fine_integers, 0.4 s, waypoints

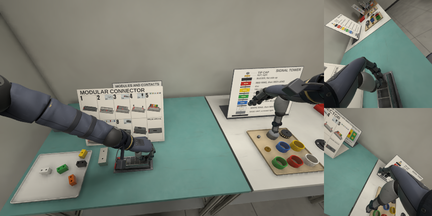R 407 -365 337, 0 0 -100, 100 0 0, 96, tips 15 -12 123, 21 106 124, 4 106 125, -13 107 122, -28 104 102. L 443 34 55, 0 0 -100, -21 98 0, 4, tips 15 -38 123, 23 -55 124, 6 -59 124, -10 -43 56, -22 -42 51. Base. Head -6 43. Camera 132 -9 653, 73 -7 -68, -10 -99 0
40733,-36466,33691,22211,22204,24,9600,1494,-1195,12309,2112,10564,12424,395,10618,12530,-1255,10668,12163,-2816,10435,10223,44350,3439,5534,3323,-31213,45,421,1489,-3792,12330,2310,-5544,12366,622,-5881,12438,-1016,-4266,5592,-2176,-4154,5080,0,0,0,-1020,7479

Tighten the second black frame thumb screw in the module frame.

40787,-36464,33694,22214,22208,17,9600,1493,-1192,12310,2112,10562,12425,393,10616,12531,-1256,10666,12164,-2816,10434,10224,44788,3407,5647,-1238,-31375,69,0,1198,-5905,11424,2226,-4901,12127,606,-4692,11845,-1041,-4277,5575,-2108,-4075,5133,1,2,5,-1020,7479
